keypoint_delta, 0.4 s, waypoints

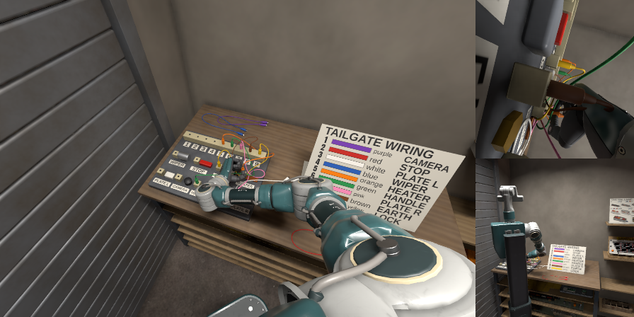R 28 675 471, 85 40 35, -34 -11 94, 1, tips 16 35 106, 19 56 108, 7 46 63, -10 43 56, -22 42 51. Base. Head -25 52. Camera 1594, 0 79 62, 100 0 0

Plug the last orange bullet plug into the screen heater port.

R502503497495504507498504498t504518489i504482488m500500499r500500500l501499501 B500500500 E500500
